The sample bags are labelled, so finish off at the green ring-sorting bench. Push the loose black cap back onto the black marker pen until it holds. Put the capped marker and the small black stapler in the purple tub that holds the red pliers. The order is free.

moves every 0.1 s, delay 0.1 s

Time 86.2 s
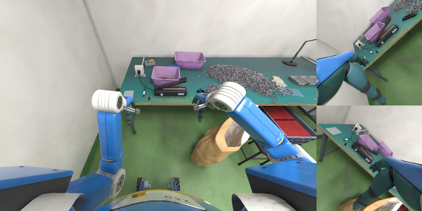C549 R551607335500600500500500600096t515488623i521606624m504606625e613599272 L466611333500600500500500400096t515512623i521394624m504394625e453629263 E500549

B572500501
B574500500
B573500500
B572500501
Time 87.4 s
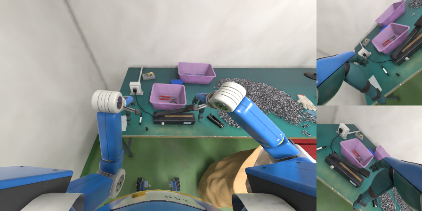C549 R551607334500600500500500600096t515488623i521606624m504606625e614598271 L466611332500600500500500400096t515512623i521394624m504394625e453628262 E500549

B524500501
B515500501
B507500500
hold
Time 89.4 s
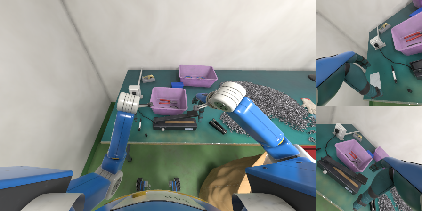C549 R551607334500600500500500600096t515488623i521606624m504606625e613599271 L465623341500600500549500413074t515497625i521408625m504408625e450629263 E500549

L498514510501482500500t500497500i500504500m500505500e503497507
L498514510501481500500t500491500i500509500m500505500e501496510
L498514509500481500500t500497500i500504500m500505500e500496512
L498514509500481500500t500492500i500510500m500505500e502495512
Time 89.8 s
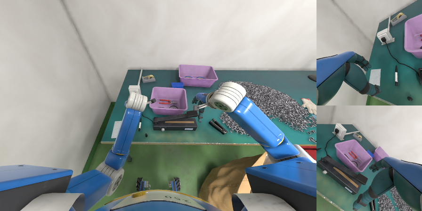C549 R551607334500600500500500600096t515488623i521606624m504606625e613599271 L465629345500600500569500428059t515490625i521416626m504416625e451628265 E500549

L498514510500481499500t500497500i500505500m500505500e504494512
L498515510500482499500t500497500i500505500m500505500e507494511
L498515510500482500500t500497500m500505500
L498515510501482500500t500491499i500507499m500503500
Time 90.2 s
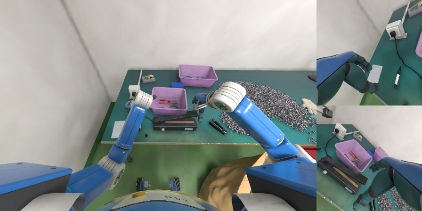C549 R551607334500600500500500600096t515488623i521606624m504606625e614599271 L464636349500600499585499448046t515484625i521424626m504422625e452626270 E500549

L498515510501481500500t500497500i500501500
L498516509501482500500i500499500
L498521508500483500500e507493511
L498528507500485500500e498494512
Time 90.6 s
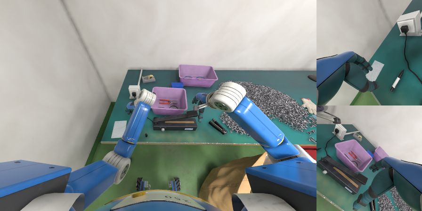C549 R551607334500600500500500600096t515488623i521606624m504606625e613599271 L464642354500600500596500471038t515479625i521427625m504425625e458623274 E500549

L498537505500487500500e489496512
L498544503500489500500e486496510
L498546502500491500500e486496510
L499542501501493499500e490495509
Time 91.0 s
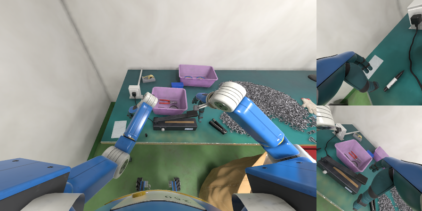C549 R551607334500600500500500600096t515488623i521606624m504606625e613598271 L463656356500600500599500489040t515480625i521426625m504425625e455621278 E500549

L499533501501494499500e496496507
L499524500501496499500
L499513499500498500500
L499504499500499500500
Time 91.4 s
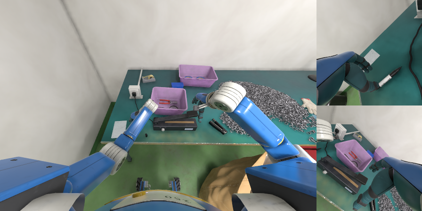C549 R551607334500600500500500600096t515488623i521606624m504606625e614599271 L463671357500600500600500498040t515480625i521426625m504425625e453620280 E500549

hold
hold
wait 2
L499498499
L499497498
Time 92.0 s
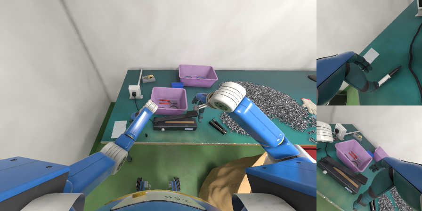C549 R551607334500600500500500600096t515488623i521606624m504606625e613599271 L463672357500600500600500499040t515480625i521426625m504425625e453620281 E500549

hold
hold
hold
L499501500t500499500i500501500
L499504499
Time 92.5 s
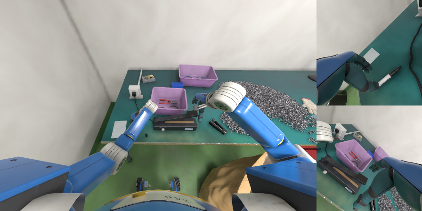C549 R551607334500600500500500600096t515488623i521606624m504606625e613599271 L463672357500600500600500499040t515480625i521426625m504425625e453620280 E500549

L500508499t500493498i500505499m500502499
L500511499t500497500i500504500m500505500
L501514499t500490498i500506499m500504499e499498504
L501515499t500500501i500501501m500503501e496497506
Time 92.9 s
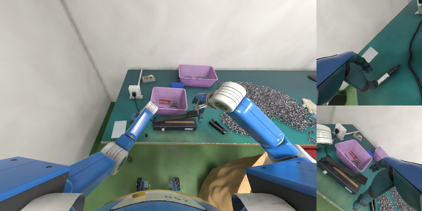C549 R551607334500600500500500600096t515488623i521606624m504606625e613599271 L463676357500600500600500499032t515476624i521430625m504428625e454620280 E500549

L500516499t500495500i500503500m500501500e497497505
L499516499t501489497i500508498m500504499e501497503
L499515498t500502500i500499500m500501500
L500512498
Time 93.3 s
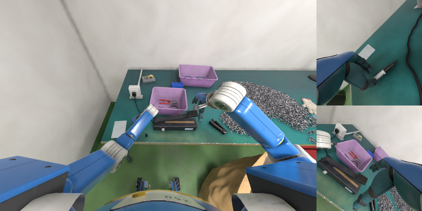C549 R551607334500600500500500600096t515488623i521606624m504606625e614599271 L464683357500600500600500499018t516467623i521436624m504432624e453619282 E500549

L500509498
L500507499
hold
hold
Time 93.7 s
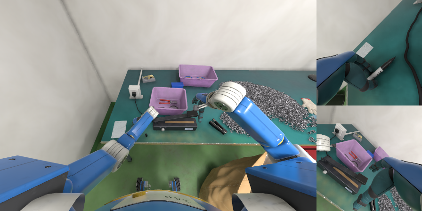C549 R551607334500600500500500600096t515488623i521606624m504606625e613599271 L464686357500600500600500499029t515475624i521431625m504431625e454618283 E500549

hold
Lt500501501
Lt500502501
Lt501495499i500504499m500502499
L499502499t502482495i500513497m500507498
Lt504469488i499521493m500511496
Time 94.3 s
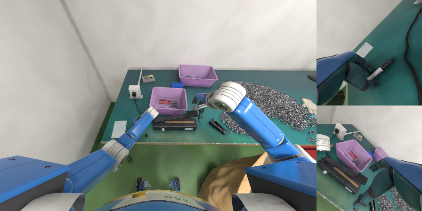C549 R551607334500600500500500600096t515488623i521606624m504606625e613599271 L464686357500600500600500499026t515473624i521433625m504432625e454618283 E500549

Lt505463483i499523491m500513495
Lt504472486i499520491m500510496
Li500522491m500510497
Lt504472486i501523490m500510497
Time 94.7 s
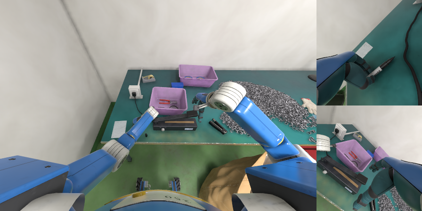C549 R551607334500600500500500600096t515488623i521606624m504606625e613599271 L464687357500600500600500499007t515461621i519440623m504439623e454618283 E500549

Lt504471485i501524489m501511496
Lt504470484i500524489m501512495
hold
hold
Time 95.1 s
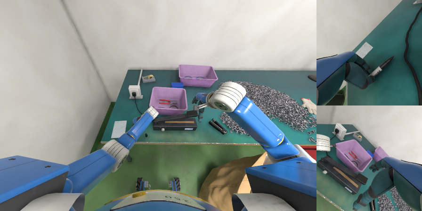C549 R551607334500600500500500600096t515488623i521606624m504606625e613599271 L464687357500600500600500499006t516462622i521441624m504440623e454618283 E500549

L499492499
L499482499
L498468499500501500500
L497459498500502500500t504467483i496521490m500511496
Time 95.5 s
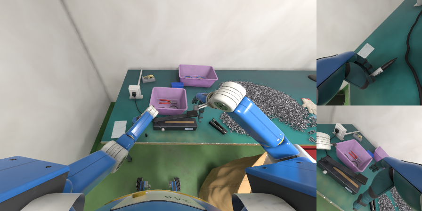C549 R551607334500600500500500600096t515488623i521606624m504606625e613598271 L464682356500600500600500499006t516462622i524442624m505440624e454619282 E500549

L496453497501504499500
L497453497501505499500
L496461498502508498500t505468483i498523489m500512495
L494471499503512497500e479503495
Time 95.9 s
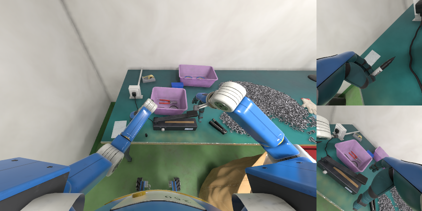C549 R551607334500600500500500600096t515488623i521606624m504606625e613599271 L463665356501600501600499493006t516461622i521441624m504440624e449621280 E500549

L492480499504515495500
L492485498505516494500
L493487498505517494500
L493487499505518494500
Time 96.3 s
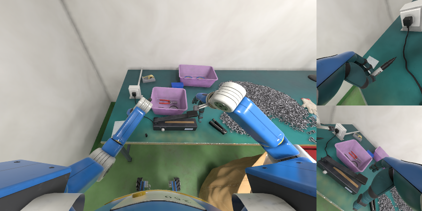C549 R551607334500600500500500600096t515488623i521606624m504606625e614599271 L461658356509599506596494473006t516462622i524442624m504440625e440623275 E500549

L492487499506518494500
L492488499506517494500
L492488499506517494500
L492488500506518494500
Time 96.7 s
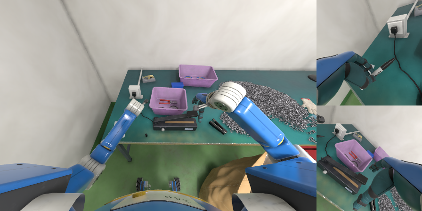C549 R551607334500600500500500600096t515488623i521606624m504606625e614599271 L459653356518598511586489450006t516462622i524442624m504440625e431625269 E500549

L491488499506518494500
L492488499505518494500e473497488
L492487499505517494500
L492487500506517494500
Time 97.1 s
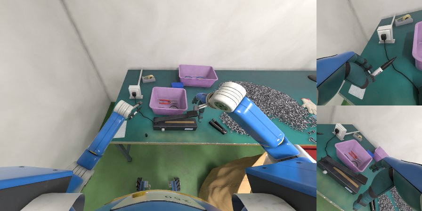C549 R551607334500600500500500600096t515488623i521606624m504606625e614599271 L456649356529595512570488430006t516462622i524442624m504440625e421625263 E500549

L492488500506518493500
L493488500506518494500
L492488499505518494500t505468483m501512494
L492487500506517494500
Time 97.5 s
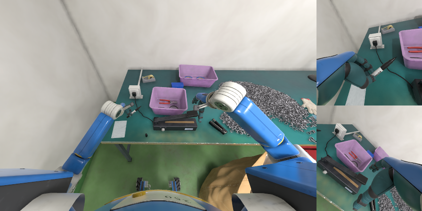C549 R551607334500600500500500600096t515488623i521606624m504606625e614599271 L454644357539592511550489414006t516462622i524442624m504440625e412623259 E500549

L492488500506517493500i496523488
L493488500506517494500
L492488500505518494500
L493488500505518494500
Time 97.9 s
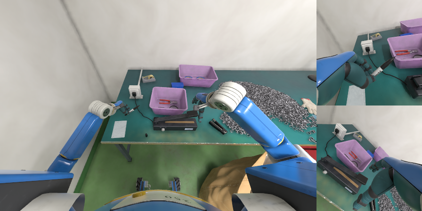C549 R551607334500600500500500600096t515488623i521606624m504606625e614599271 L452639357548587507528493404006t517462622i521441624m505441624e404619255 E500549

L492488500505516494500
L494489500505514495500
L495491500504511496500
L497493500503508497500
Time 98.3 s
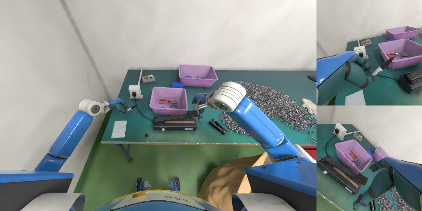C549 R551607334500600500500500600096t515488623i521606624m504606625e614599271 L449635357555583502506498400006t517462622i521441624m505441624e397615255 E500549

L498496499501505498500
hold
hold
hold
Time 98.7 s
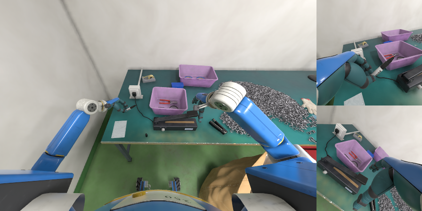C549 R551607334500600500500500600096t515488623i521606624m504606625e614599271 L449634357557582500500500400006t517462622i521441624m505441624e395613255 E500549

hold
hold
L502498499
hold
hold
L500499499
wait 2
R493504498500499500500t500504501i500498501m500499500
R486510498t500515504i500491503m500495501
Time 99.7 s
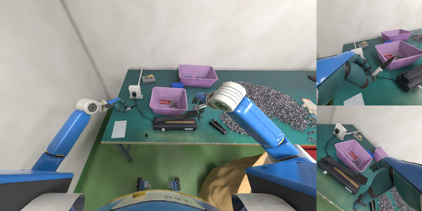C549 R551607334500600500500500600096t515488623i521606624m504606625e614599271 L449634357557582500500500400006t517462622i521441624m505441624e395613255 E500549

R476517498500498500500t500509501i500493501m500490500
R469521498500497500500t500510500i500490500m500490500
R462526498500496500500i500492499m500490500
R458529498501495500500t500503500i500498500m501500500
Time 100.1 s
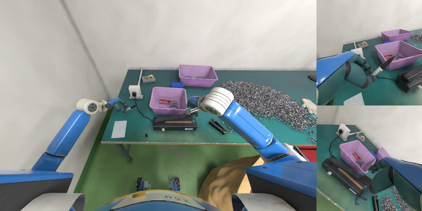C549 R543614334500600499497501600083t515499626i521596626m504597626e609602273 L449634357557582500500500400006t517462622i521441624m505441624e395613255 E500549

R457532497501495500500t500495499i500497500m500496500
R457532497500495500500t500507499i500489500m500489500
R457531497500496501500t500507499i500490500 Lt504469483
R457531497500496501500t500507499i500490500m500488500
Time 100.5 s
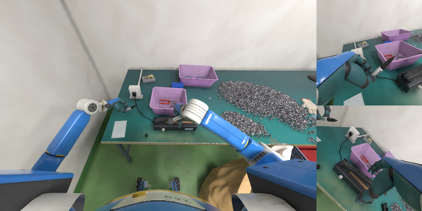C549 R526626333501600500491500600073t515501625i521589626m504591626e599609277 L449634357557582500500500400006t517462622i521441624m505441624e396613255 E500549

R457531496501495500500t500509500i500496500m500495500
R458531496501495500500t500510500i500491500m500494500
R458531496500495501500t500510500i500495500m500494500e472510505
R459532497500496501500t500504500i500494500e472509504
